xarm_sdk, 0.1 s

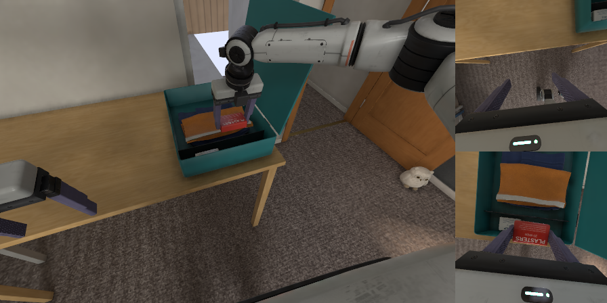R 610 -153 938, 24 1 -97, 6 -100 0, 89. L 364 270 978, 17 2 -99, 10 -99 0, 112. Base. Head -14 49. Camera 146 -19 1335, 64 -16 -75, -25 -97 0
right.set_servo_cartesian([609.9, -152.8, 937.9, 179.9, -13.9, 3.3])
right.set_gripper_position(592)
left.set_servo_cartesian([363.7, 269.6, 978.3, 180.0, -9.9, 6.0])
left.set_gripper_position(747)
base.move(0.0, 0.0, 0.0)
head.move(-14.3, 48.6)

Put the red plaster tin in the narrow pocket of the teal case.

right.set_servo_cartesian([617.7, -174.4, 923.9, 179.8, -14.0, 3.9])
right.set_gripper_position(528)
left.set_servo_cartesian([363.7, 269.5, 978.3, 180.0, -9.9, 6.0])
